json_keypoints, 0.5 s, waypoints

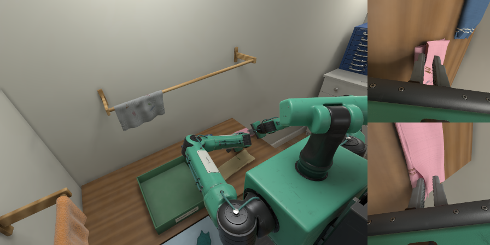R 632 -370 816, 71 1 -70, 70 -1 71, 15. L 624 -166 813, 70 0 -71, 71 0 70, 15. Base. Camera -105 431 1730, 74 -30 -60, -46 -88 -13
{"right": {"points": [546.6, -371.0, 899.7, 620.1, -370.1, 803.2, 644.3, -370.3, 828.0]}, "left": {"points": [539.9, -165.7, 898.5, 636.7, -166.2, 825.6, 612.2, -166.3, 801.2]}, "base": [0.0, 0.0, 0.000]}

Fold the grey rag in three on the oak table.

{"right": {"points": [537.2, -370.7, 912.1, 605.9, -370.4, 811.8, 633.8, -370.5, 838.4]}, "left": {"points": [531.0, -165.9, 910.5, 627.2, -166.4, 836.3, 599.3, -166.5, 810.0]}}
